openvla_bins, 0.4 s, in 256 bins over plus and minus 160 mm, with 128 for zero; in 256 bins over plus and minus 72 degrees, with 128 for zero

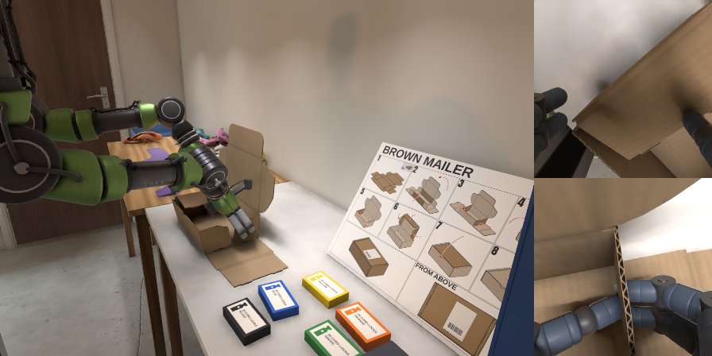R -52 145 861, 49 79 37, 40 18 -90, 0, tips 0 -7 127, 12 7 130, -12 6 131. L -221 42 977, -10 93 35, 95 19 -23, 98, tips 0 60 145, 12 -55 147, -12 -55 146. Base. Camera 1222, -1 -95 -32

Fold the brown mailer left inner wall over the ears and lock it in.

128 128 128 128 128 128 0 128 128 128 128 128 128 128 128 128 122 134 118 105 99 112 157 128 126 127 128 128 128 128 128 128 128 128 128
